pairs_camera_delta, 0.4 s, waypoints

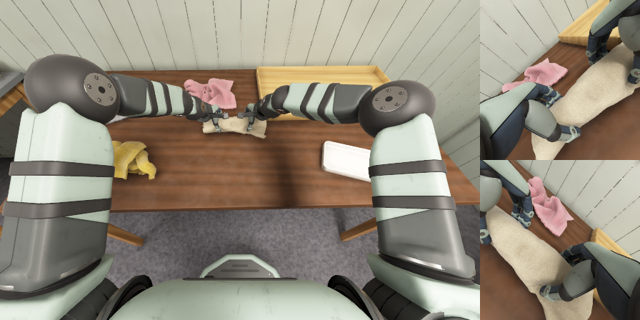R 30 -148 706, -24 53 81, -10 -85 52, 50, tips 12 8 105, 18 71 105, 3 71 105, -11 69 103. L -80 -144 704, 24 51 82, -1 85 -52, 50, tips 13 -7 104, 18 -70 105, 3 -69 105, -10 -67 102. Base. Head 0 55. Camera 523, 0 -57 -82

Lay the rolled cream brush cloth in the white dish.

R: position x=+0 y=+0 z=-11 rotation rx=+0.0 ry=-0.1 rz=+0.0 grip=-15 thumb thumb_x=+0 thumb_y=+14 thumb_z=-1 index index_x=+0 index_y=-7 index_z=-1 middle middle_x=+0 middle_y=-4 middle_z=+0 ring ring_x=+0 ring_y=-3 ring_z=+0 | L: position x=+0 y=-1 z=-11 rotation rx=+0.0 ry=+0.0 rz=+0.0 grip=-15 thumb thumb_x=+1 thumb_y=-14 thumb_z=-1 index index_x=+0 index_y=+8 index_z=-1 middle middle_x=+0 middle_y=+3 middle_z=+0 ring ring_x=+0 ring_y=+3 ring_z=+0 | base forward=+0 left=+0 turn_left=+0.0
